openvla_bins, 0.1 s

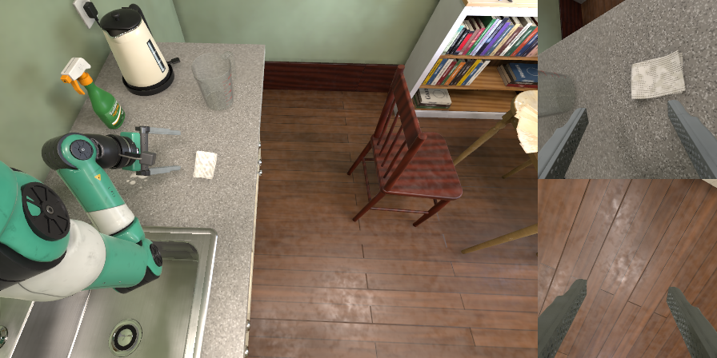R 201 590 680, 0 47 88, -32 -84 45, 80. L -244 -74 662, 41 -12 90, -6 99 15, 80. Base. Head 71 62. Camera 1575, 0 -47 -88

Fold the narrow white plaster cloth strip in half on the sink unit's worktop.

done
